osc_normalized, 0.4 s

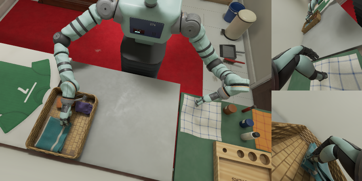R 685 -312 57, 47 0 -88, 88 0 47, 0, tips 11 31 106, 15 43 106, 3 44 106. L 430 393 128, 1 0 -100, -49 87 0, 50, tips 12 -8 105, 18 -70 105, 4 -71 105. Base. Camera 793 36 883, -42 -3 -91, -19 98 6

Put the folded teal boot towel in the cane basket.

[-0.027, 0.004, -0.014, 0.000, 0.077, 0.014, 0.07, -0.007, -0.178, 0.016, 0.003, 0.170, 0.011, -0.001, 0.133, 0.005, 0.000, 0.000, 0.000, 0.000, 0.000, 0.000, -0.24, 0.000, 0.000, 0.000, 0.000, 0.000, 0.000, 0.000, 0.000, 0.000, 0.000, 0.000, 0.000]
